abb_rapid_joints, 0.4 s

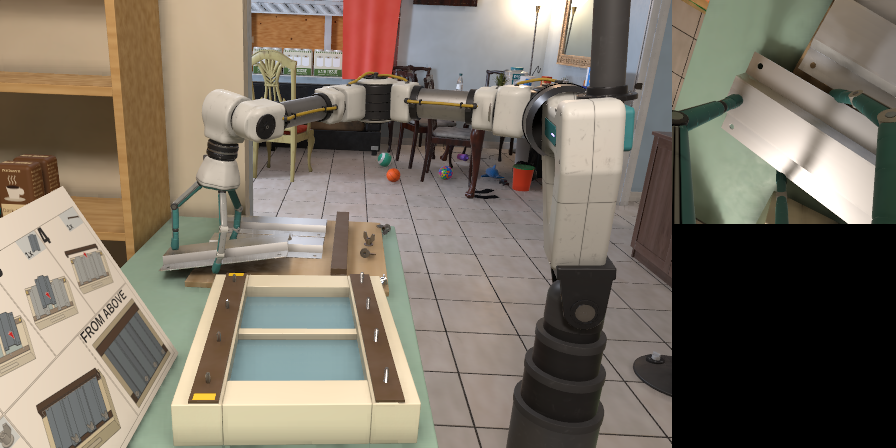R joints 97 20 -93 85 82 -82 -124, 722 -16 46, 17 2 -99, -97 -16 -17, 129, tips 0 -66 200, 65 33 200, -65 33 200. Torso joints 259. Base. Camera 257 992 483, 18 -93 -32, -98 -21 4
MoveAbsJ [97.1,19.7,-93.5,84.7,82.0,-81.5,-123.5], vmax, fine, tool0;
g_MoveTo 128.7;
Set_thumb [0.0,-66.4,200.3];
Set_index [64.9,33.4,199.8];
Set_middle [-65.0,32.8,199.7];
Set_torso [259.4];
Set_base [0.0,0.0,0.0];

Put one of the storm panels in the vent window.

MoveAbsJ [100.7,23.1,-93.4,103.8,74.2,-80.8,-108.2], vmax, fine, tool0;
g_MoveTo 114.1;
Set_thumb [0.0,-66.0,200.3];
Set_index [52.9,30.6,200.9];
Set_middle [-52.5,29.9,200.9];
